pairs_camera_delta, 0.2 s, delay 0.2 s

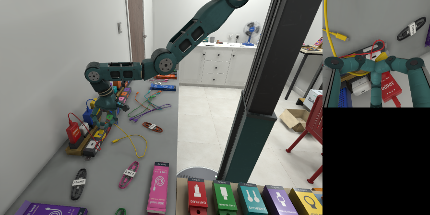R -256 90 725, -25 95 20, -70 -3 -71, 0, tips 0 -9 137, 5 3 135, -9 5 137. Base. Camera 580, 1 -85 -53

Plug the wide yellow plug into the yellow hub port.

position x=-1 y=-15 z=+23 rotation rx=+21.2 ry=-27.5 rz=-14.6 grip=-1 thumb thumb_x=+0 thumb_y=+11 thumb_z=-9 index index_x=-12 index_y=-7 index_z=-11 middle middle_x=+15 middle_y=-9 middle_z=-13 | base forward=+0 left=+0 turn_left=+0.0
